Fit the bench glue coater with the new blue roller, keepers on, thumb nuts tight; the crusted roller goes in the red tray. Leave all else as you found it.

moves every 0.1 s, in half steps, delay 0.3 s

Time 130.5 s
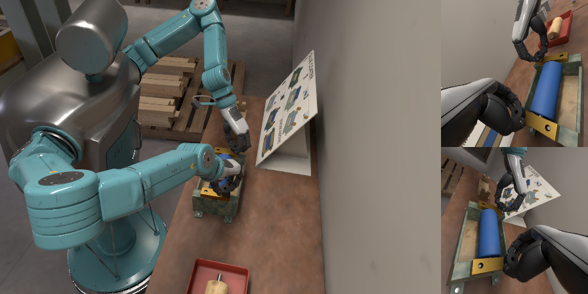C543 R507661381499600500582501558021t516529624i524564625m507566625e449587311 L515661425500600501434499575021t514472624i524436625m506436625e488588511

R503498500498578499500 L500498497497574503500
R503498500500584500500 L498498496497584503500
R503500500500592500500e543480579 L497496497499592504500
R503500500500602500500 L497498497500600503500e535540438
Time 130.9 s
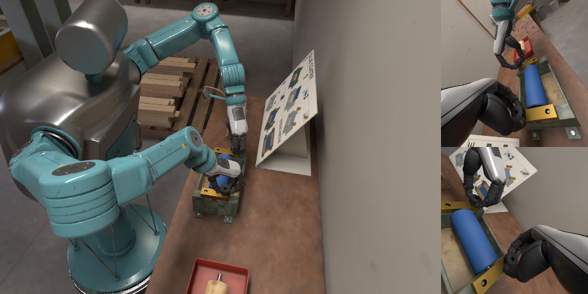C543 R507661382499600501599500511021t516529624i524564624m507565625e453586316 L516661425501600501477499597021t515472624i524436625m506436625e490598515

R504498498497610500500 L497498497499608502500
R503498497499614502500e541506590 L497496497499614502500e532522401
R503500497499616502500 L497498497500616503500
R501500498500618500500 L497498497502618501500e518506384
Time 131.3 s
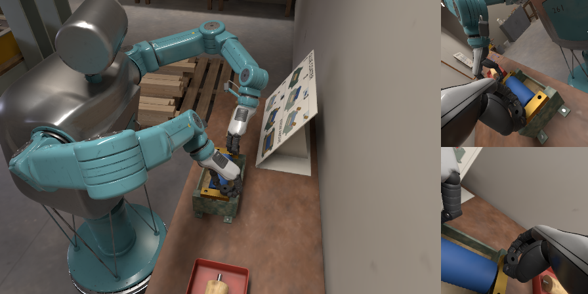C543 R507661382500600501586501449021t516529624i524564624m507565625e462582332 L516661425501600501540499591020t516471624i524435625m505436625e496609508

R501500498499618502500 L497498497502616501500
R501498498499588502500e519522543 L497498497503588503500
R500498500499542502500 L496498499503542503500t501478493
hold
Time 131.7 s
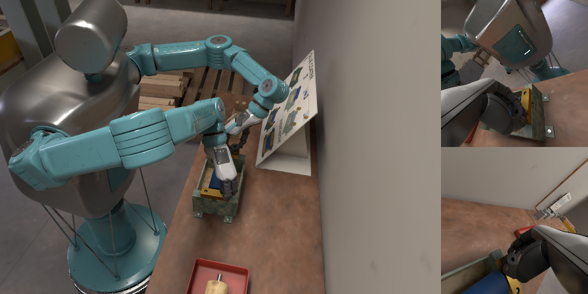C543 R507661381501600501521501402021t515529624i524563624m507565625e470585348 L516661425501600499595499532020t517471624i524435625m505436625e501613487

hold
Rt503517495i499495499m499492497 Lt500484496i499509498m500505498
Rt501505499i500499500m500498499 Lt500495499i500503500m500502500
Rt500499500i500501500m500501500 Lt500501500i500499500m500499500
